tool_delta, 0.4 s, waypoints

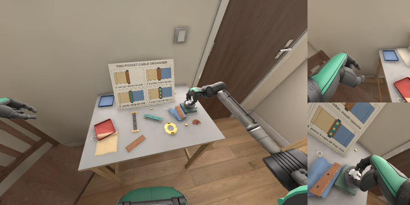R 248 475 484, -1 100 6, -20 -6 98, 23, tips 15 26 124, 25 64 125, 6 64 124, -10 43 56, -22 42 51. L -509 344 271, 36 89 28, 56 4 -83, 11, tips 15 -28 125, 15 -65 126, 7 -44 74, -10 -40 66, -21 -39 59. Base. Camera 545, 1 71 70, 100 -1 0

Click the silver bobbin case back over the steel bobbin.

R500498510502500500485t505540482i496481493m499484493r500500500l501499501 L502498502500500500499t500500500i500500500m500500499r500500500l500500500 B500500500
